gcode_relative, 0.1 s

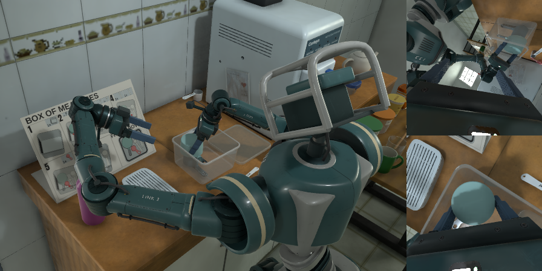R 530 -21 97, 24 32 -92, 77 -64 -2, 83. L 473 199 267, -46 -79 -41, 89 -39 -24, 108. Base. Camera -353 658 956, 62 -51 -59, -59 -80 6

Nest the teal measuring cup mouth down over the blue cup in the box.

T1 G91 G1 X0.2 Y0.1 Z-2.0 A0.0 B0.0 C0.0 S75.1
